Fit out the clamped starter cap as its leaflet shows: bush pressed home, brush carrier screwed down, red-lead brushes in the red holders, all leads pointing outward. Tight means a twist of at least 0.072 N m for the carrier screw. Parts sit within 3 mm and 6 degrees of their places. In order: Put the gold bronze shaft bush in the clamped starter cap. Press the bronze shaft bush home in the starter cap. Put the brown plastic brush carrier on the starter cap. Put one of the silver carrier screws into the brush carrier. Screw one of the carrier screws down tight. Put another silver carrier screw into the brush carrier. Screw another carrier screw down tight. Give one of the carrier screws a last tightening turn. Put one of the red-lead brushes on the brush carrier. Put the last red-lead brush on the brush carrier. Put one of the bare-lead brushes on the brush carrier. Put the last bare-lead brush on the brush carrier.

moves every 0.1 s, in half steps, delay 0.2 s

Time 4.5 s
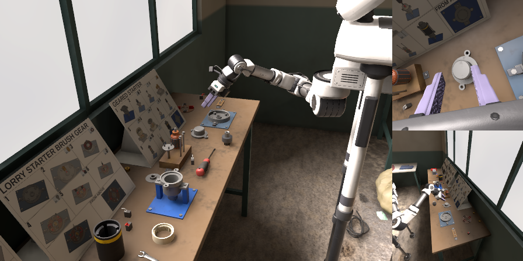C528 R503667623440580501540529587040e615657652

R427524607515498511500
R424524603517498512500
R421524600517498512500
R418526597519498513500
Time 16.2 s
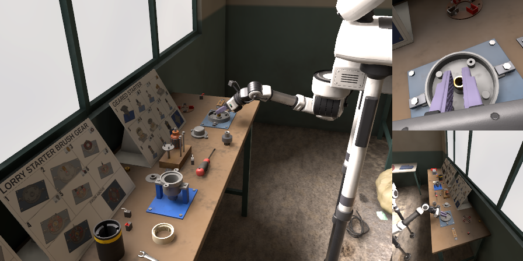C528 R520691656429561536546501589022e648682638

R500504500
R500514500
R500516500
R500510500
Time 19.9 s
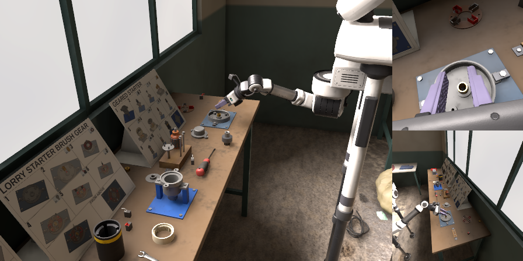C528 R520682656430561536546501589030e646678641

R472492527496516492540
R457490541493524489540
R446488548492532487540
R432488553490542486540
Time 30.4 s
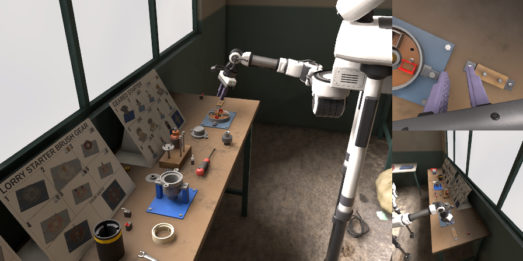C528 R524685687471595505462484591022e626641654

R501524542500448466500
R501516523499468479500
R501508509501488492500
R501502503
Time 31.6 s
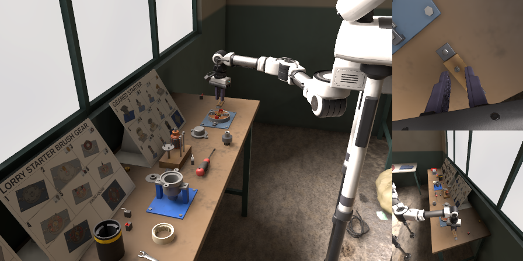C528 R525695700500600500424500564022e602638652

R500510500
hold
R500500500
hold
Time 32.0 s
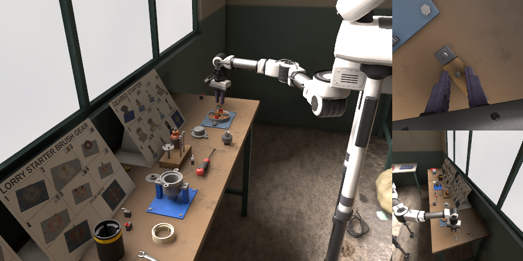C528 R525698700500600500424500565022e602640652

hold
hold
R498500499
R498498499
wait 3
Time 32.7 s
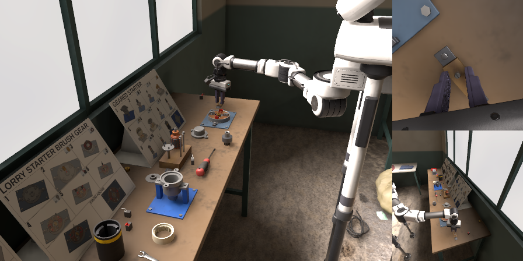C528 R525698700500600500424500565022e602640652

R500500500501500498496
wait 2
R502500501500500500496
hold
R500500500500500500496
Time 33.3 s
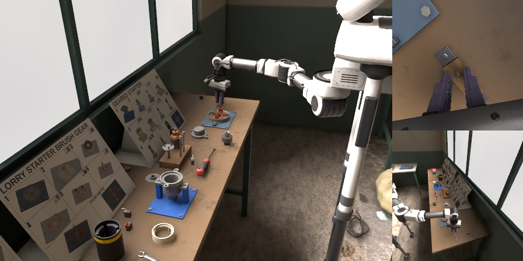C528 R525698700501600500424501564018e602639652

hold
R500500500500500500497
R500500500
hold
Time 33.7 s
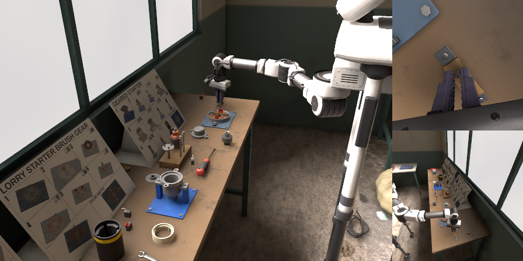C528 R525698700501600500424501564011e602639652

R500490500
R500472500499500502497
R498458499502484501500
R496456494503456497500
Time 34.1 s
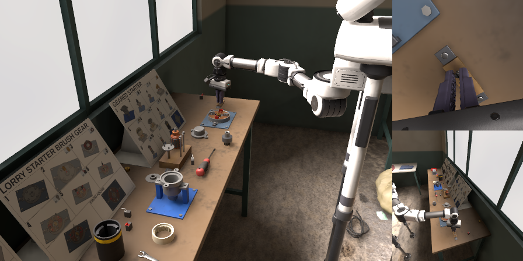C528 R525697700501600500424500564008e602639652

R491464482503430497500
R489474469501414496500
R490480455501406498500
R485484438498404499500
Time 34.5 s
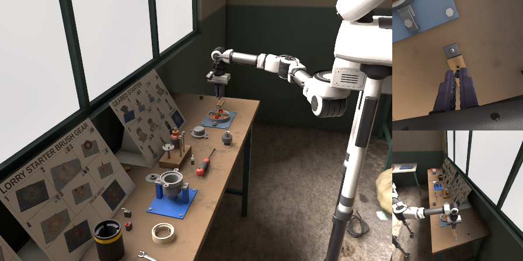C528 R524689697501600502406500533008e602635652

R484486427496404501500
R483490418496404501500
R483494417496406501500e512508502
R485500424497408501500e508514502
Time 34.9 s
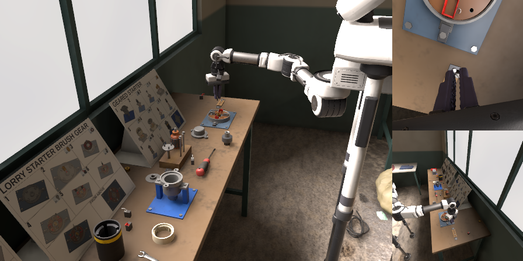C528 R521685684499600501406500465008e606633653

R486504434498412499500
R487508443499416497500
R490510459499436497500
R495506482499468497500
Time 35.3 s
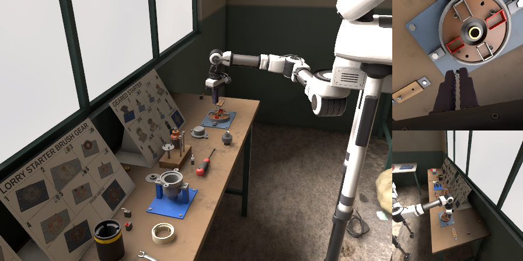C528 R518685669499600500448499415008e607634653

hold
hold
R500508500
R500516500
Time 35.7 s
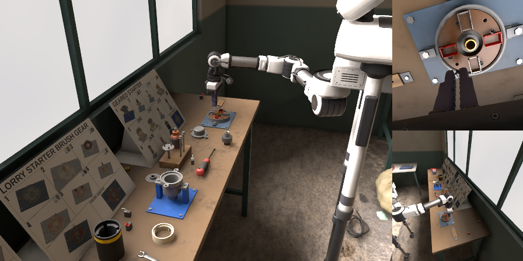C528 R517686665500600499468499405008e606635653

R500520500
R500518500
R500516500
R502514501
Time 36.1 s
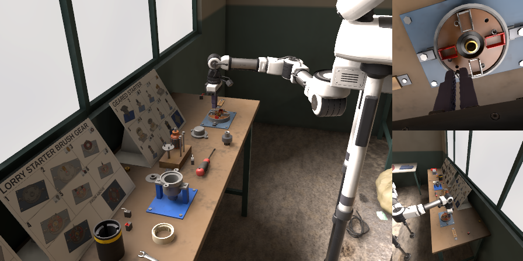C528 R517689665500600499467499405008e606636653

R502512501
R500512500
R500512500
R501512498
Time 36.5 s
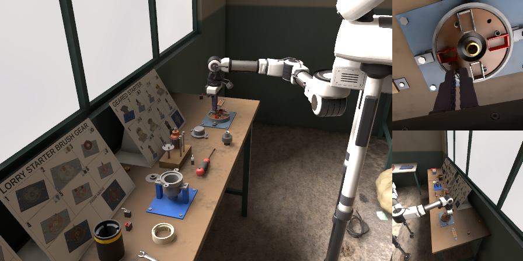C528 R517692665500600499467499406008e606638653

R501508498
hold
hold
R500502500500548500500
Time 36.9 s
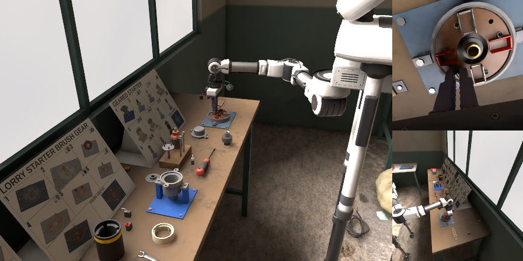C528 R517694665500600499467499406008e607639653

R500502500500596500500
R500502500500618500500
R500502500501620498500
R500502500501622498500
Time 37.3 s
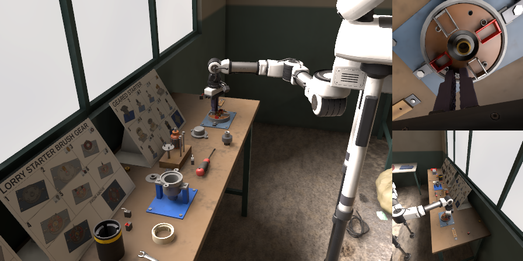C528 R517694665500600499430499428008e607638653

R500502500500622500500
R500502500500620500500e500504500
R500502500500620500500
R500502500501620498500
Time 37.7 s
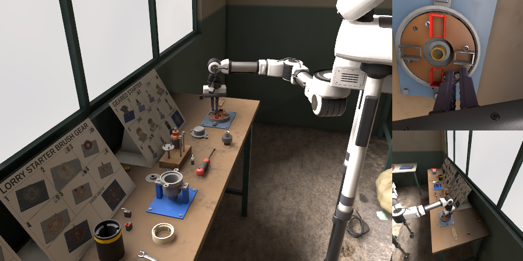C528 R517694665500600499400500508008e606638653

R500502500501622498500
R500502500500622500500e502506501
R500502500500620500500
R500502500500620500500
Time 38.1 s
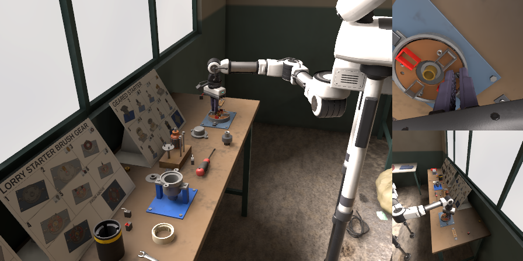C528 R517694665501600499442502582008e606638653

R500502500501622498500
R500502500501622498500
R500502500501620498500
R500502500503620499500
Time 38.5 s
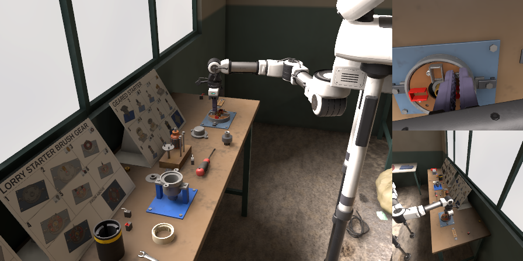C528 R517694665501600498526502597008e606638653

R500502500503620499500
R500502500501622498500
R500502500500622500500e502508501
R500502500500620500500
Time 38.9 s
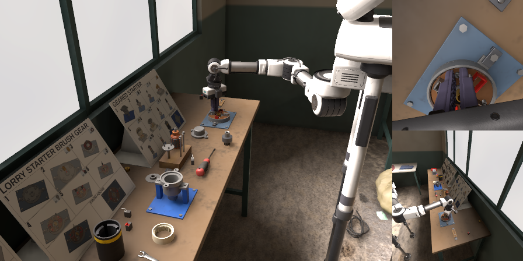C528 R517694665501600499591500543008e606637653

R500502500501620498500
R500502500501622498500
R500502500501622498500
R500502500500620500500
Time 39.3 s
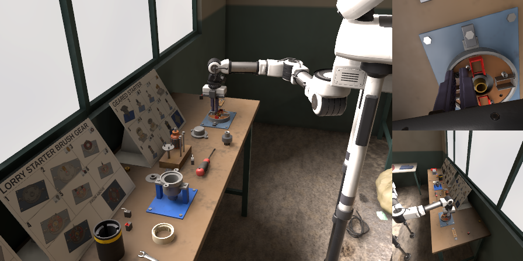C528 R517694665501600499591499457008e606638653

R500502500500612500500
R500502500500572500500
R500502500500528500500
hold
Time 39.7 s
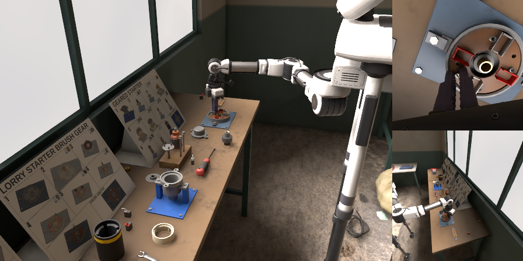C528 R517694665500600498531499405008e607637653

hold
R500502500501498498506
hold
R500502500500500500500
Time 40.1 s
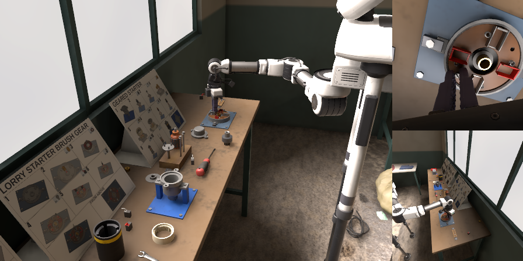C528 R517694665500600499525499403008e607637653

hold
R500502500500490500500
R500500500500450500500
R500500500500406500500
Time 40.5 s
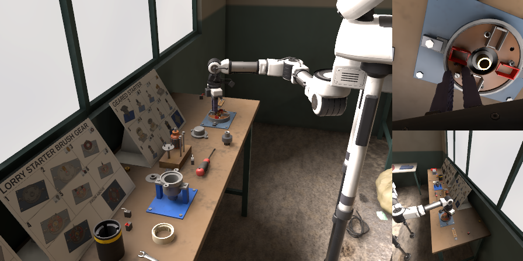C528 R517694664500600499526499403014e607637653

R498500499499384502500
R498500499499378502500
R500500500500378500500
R500500500500380500500
